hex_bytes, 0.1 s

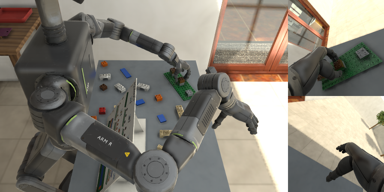R 302 641 534, 0 100 0, 100 0 2, 96, tips 15 -12 123, 21 106 124, 4 106 125, -13 107 122, -28 104 102. L 217 883 1085, -1 100 0, -92 -1 -39, 40, tips 15 -18 125, 23 -73 126, 6 -73 125, -10 -42 57, -22 -41 52. Base. Camera 1688, 0 69 73, 100 0 0

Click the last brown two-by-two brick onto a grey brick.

8008008008008008000008008008008008008008008008008008008008008008007FF7FF7DF8008008005B280080A80D8007F380E8007EB8028017F87E6800800800800800800
